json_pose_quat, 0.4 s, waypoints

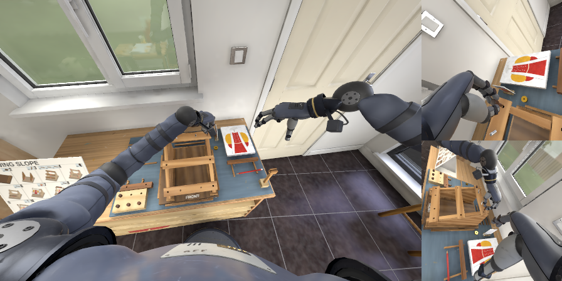R 495 -183 1171, 5 13 -99, 37 92 14, 96, tips 15 -12 123, 24 106 124, 7 107 125, -10 40 66, -22 39 60. L 589 72 1042, 15 5 -99, -85 52 -10, 6, tips 15 -35 124, 24 -56 126, 7 -57 125, -10 -42 56, -22 -42 51. Base. Head 6 52. Camera 126 6 1559, 61 7 -79, 11 -99 0
{"right": {"position": [0.495, -0.183, 1.171], "rotation": [0.013, 0.192, 0.979, 0.067], "gripper": 0.096, "thumb": [0.015, -0.012, 0.123], "index": [0.024, 0.106, 0.124], "middle": [0.007, 0.107, 0.125], "ring": [-0.010, 0.040, 0.066], "little": [-0.022, 0.039, 0.060]}, "left": {"position": [0.589, 0.072, 1.042], "rotation": [0.075, -0.491, 0.868, -0.016], "gripper": 0.006, "thumb": [0.015, -0.035, 0.124], "index": [0.024, -0.056, 0.126], "middle": [0.007, -0.057, 0.125], "ring": [-0.010, -0.042, 0.056], "little": [-0.022, -0.042, 0.051]}, "base": [0.000, 0.000, 0.000], "head": [0.105, 0.909]}

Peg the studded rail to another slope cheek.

{"right": {"position": [0.494, -0.181, 1.171], "thumb": [0.016, -0.013, 0.123], "ring": [-0.010, 0.041, 0.066], "little": [-0.021, 0.039, 0.060]}, "left": {"position": [0.588, 0.074, 1.041], "rotation": [0.076, -0.490, 0.868, -0.017], "gripper": 0.000, "thumb": [0.016, -0.047, 0.121], "index": [0.022, -0.050, 0.124], "middle": [0.006, -0.053, 0.123], "little": [-0.021, -0.041, 0.052]}}
